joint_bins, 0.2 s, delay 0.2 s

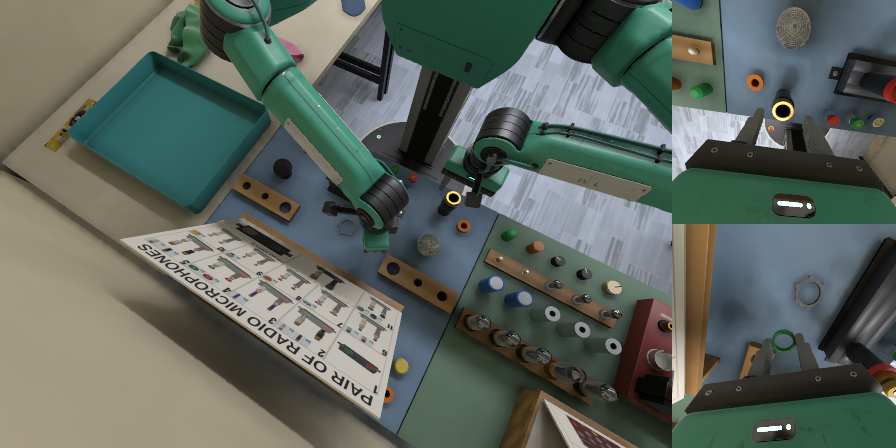R joints 102 3 -115 86 -77 68 -45, 566 77 67, 2 -1 -100, -84 -54 -1, 34. L joints 99 52 -105 139 87 -81 87, 377 194 107, 0 0 -100, 1 -100 0, 58. Torso joints 582. Base. Camera 766 139 745, -26 -21 -94, -53 84 -4

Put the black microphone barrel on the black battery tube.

135 145 132 152 127 131 107 0 128 128 128 128 128 128 128 134 128 128 128 128
